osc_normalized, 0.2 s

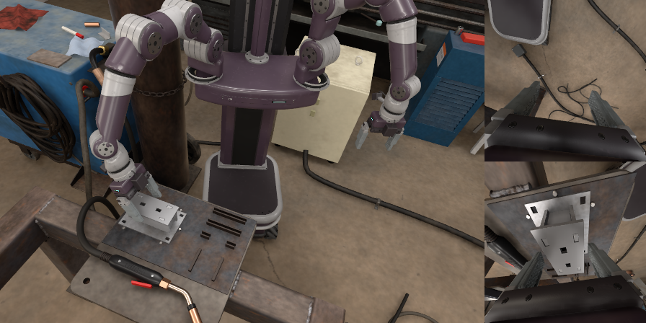R 496 -327 744, 19 38 -91, -93 37 -4, 85. L 281 385 823, 0 0 -100, 0 100 0, 94. Base. Camera 1018 -122 1528, -67 7 -74, 2 100 8

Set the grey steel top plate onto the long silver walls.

[0.000, 0.000, 0.000, 0.000, 0.000, 0.000, -0.81, 0.000, 0.000, 0.000, 0.000, 0.000, 0.000, -1.00, 0.000, 0.000, 0.000]
